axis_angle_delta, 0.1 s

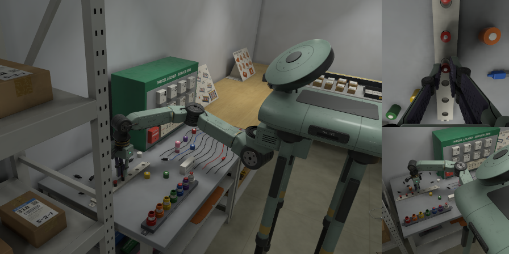R 751 261 55, 0 0 -100, 100 0 0, 14. Base. Camera -9 1142 857, 40 -81 -43, -88 -48 8

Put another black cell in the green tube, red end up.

position: -1.5 0.0 2.8; gripper: 1.1
base: 0.0 0.0 0.0
